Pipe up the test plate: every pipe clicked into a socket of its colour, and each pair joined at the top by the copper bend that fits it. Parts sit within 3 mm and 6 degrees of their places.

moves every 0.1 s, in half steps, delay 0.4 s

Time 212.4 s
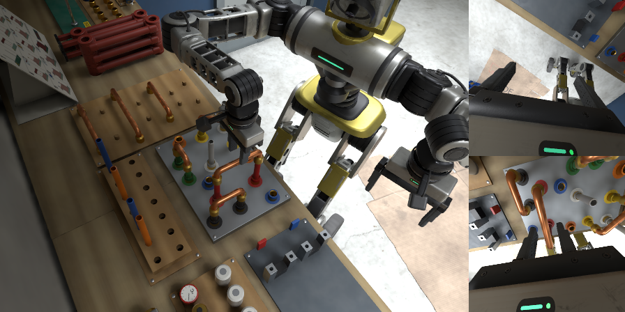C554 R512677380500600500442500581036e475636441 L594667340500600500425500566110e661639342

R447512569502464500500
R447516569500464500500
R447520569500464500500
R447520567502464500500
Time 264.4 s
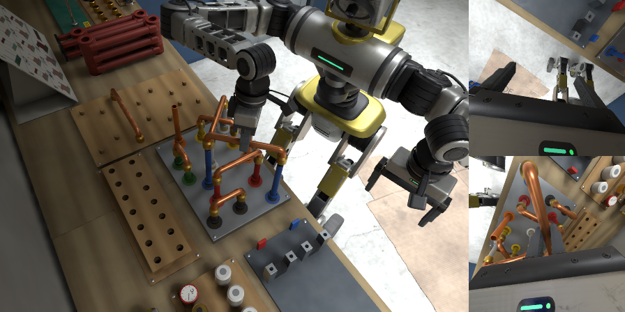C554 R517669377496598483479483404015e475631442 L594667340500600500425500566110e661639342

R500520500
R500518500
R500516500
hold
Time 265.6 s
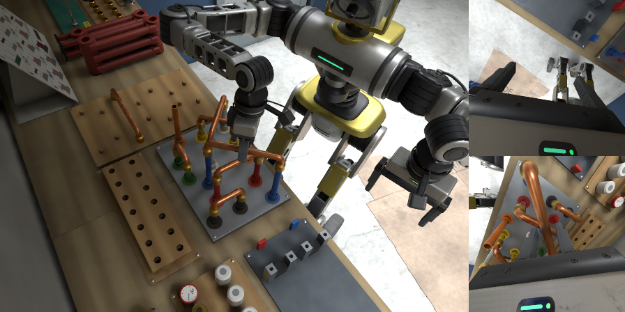C554 R516677377496598483479483404036e474635442 L594667340500600500425500566110e661639342

R486448510500504500500
R470456524502508500500e491474529
R445472540502512498500
R425486555502516498500
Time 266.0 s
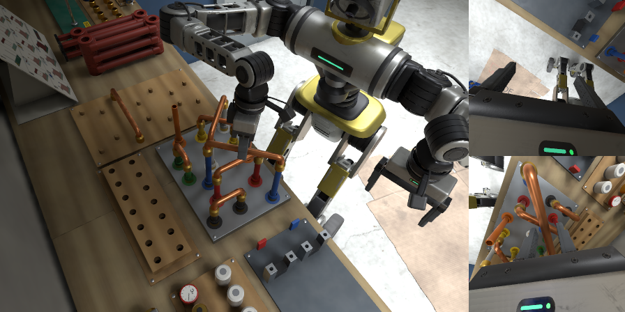C554 R516671377496598483479482404036e475632442 L594667340500600500425500566110e661639342

R415498562502518500500
R413504563502520500500
R413510561502520498500
R413514561502520498500
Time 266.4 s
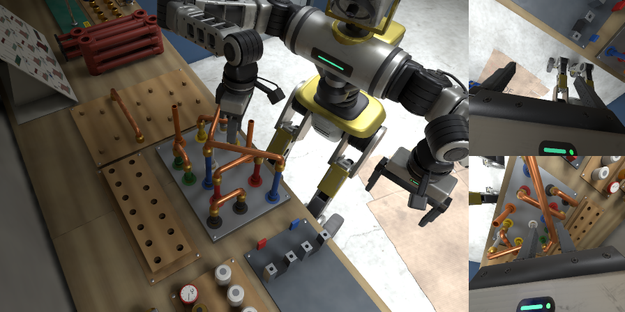C554 R508664384496599484472483405036e473629448 L594667340500600500425500566110e661639342

R415518562504520501500
R415520562504520501500
R415524562502520500500
R415526562502520498500e502514575
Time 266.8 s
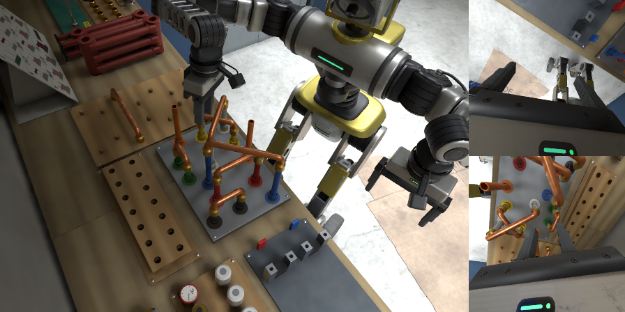C554 R487666399494599486457485411036e465634470 L594667340500600500425500566110e661639342

R418528560502518498500
R418530560502518500500
R418534560502520500500
R418536558502520498500
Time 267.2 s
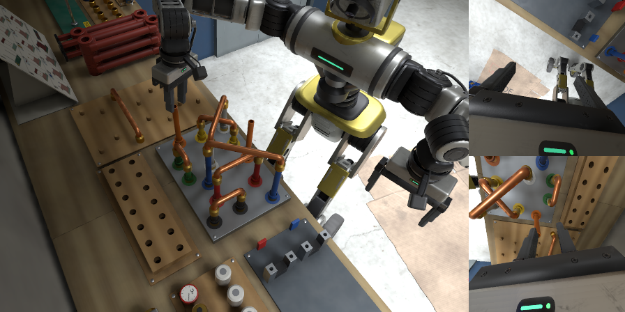C554 R469671412493599489444487418036e465638487 L594667340500600500425500566110e661639342

R420540556502520498500
R422544557502520500500
R424550557502520500500
R427556553502520498500
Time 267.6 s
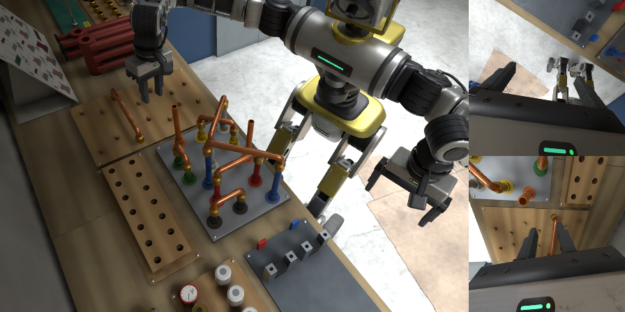C554 R451678425493599491433489427036e467643498 L594667340500600500425500566110e661639342

R434564548502518498500
R443568542500518500500
R461564530500514500500
R475554518500510500500
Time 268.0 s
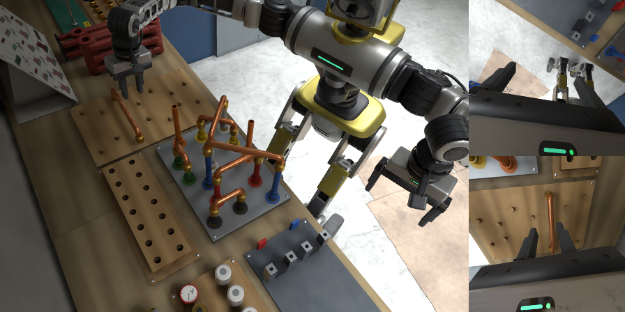C554 R435689437493600494423490437036e469646505 L594667340500600500425500566110e661639342

R489538506
R496524501
R500512500
hold
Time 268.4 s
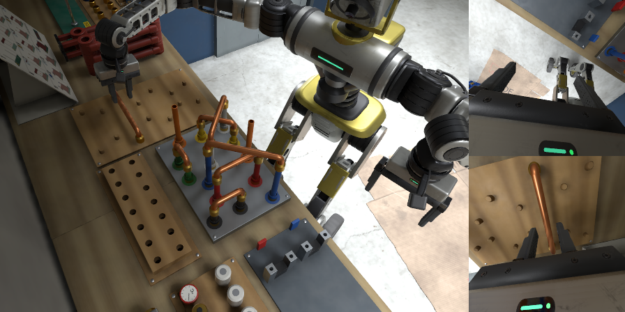C554 R426702444493600495417491446036e469649507 L594667340500600500425500566110e661639342

hold
hold
hold
R500522500
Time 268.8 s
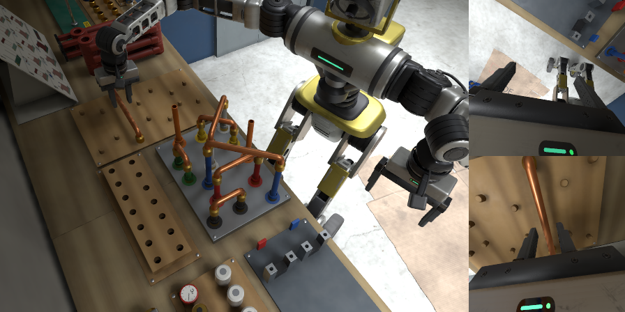C554 R425706444493600495416491446036e469650507 L594667340500600500425500566110e661639342

R500544500
R502548500
R502538500500502500500
R500520500
R500506500
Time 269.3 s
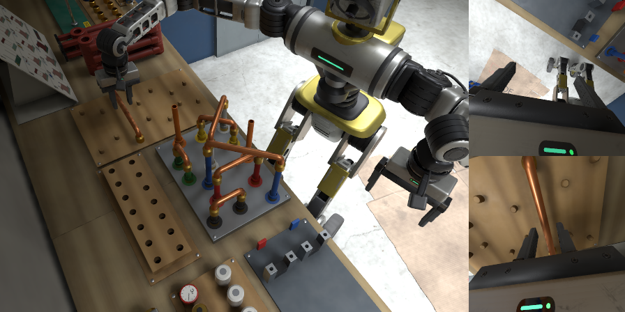C554 R425709444493600495416491446036e469650507 L594667340500600500425500566110e661639342

hold
R500500502500500500464
hold
hold
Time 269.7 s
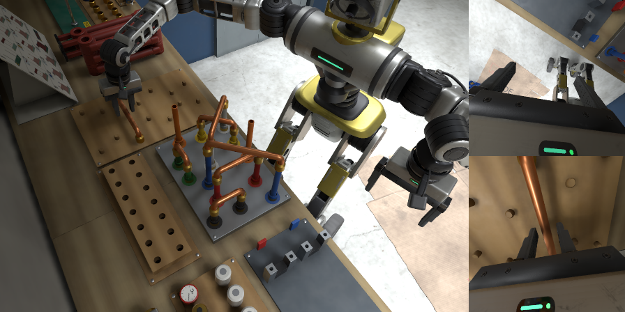C554 R426715444493600495416491447036e469652507 L594667340500600500425500566110e661639342

hold
R500496500
R500472500
R501444496500498500500e498480502
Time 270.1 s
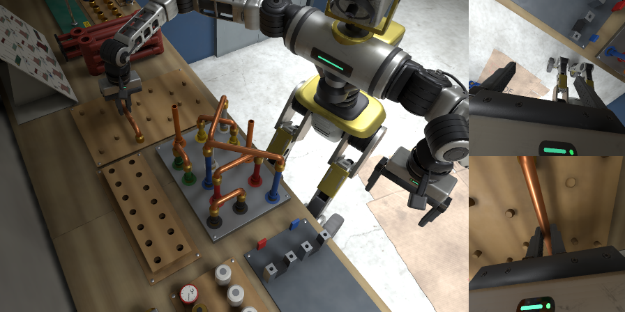C554 R426715444493600495416491447015e469652507 L594667340500600500425500566110e661639342

R511426481500492500500
R521420467500486500500
R536422451500478500500
R548424439500474500500
R561430435500472500500
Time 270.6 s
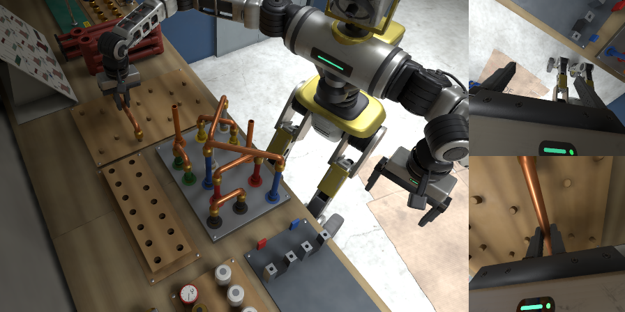C554 R426705443493600495417491445015e469649507 L594666340500600500425500566110e661639342

R569434438500472500500
R575440445500472500500
R583444450500472500500
R592450458500474500500
